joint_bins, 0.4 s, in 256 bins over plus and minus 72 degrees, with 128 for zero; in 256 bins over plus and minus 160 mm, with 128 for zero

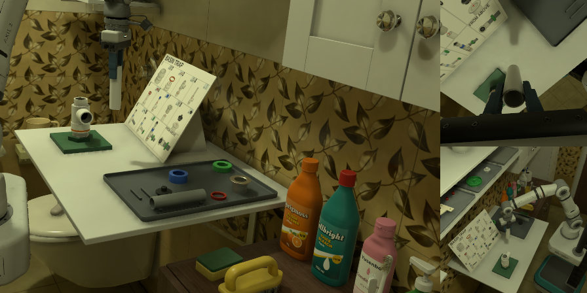R joints -50 23 87 0 71 80, 417 418 256, 0 -1 -100, -51 -86 1, 31. Torso joints 549. Base. Camera 158 -966 525, 38 87 -31, 93 -37 9

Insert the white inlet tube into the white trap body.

114 137 107 128 139 142 46 128 128 128 128
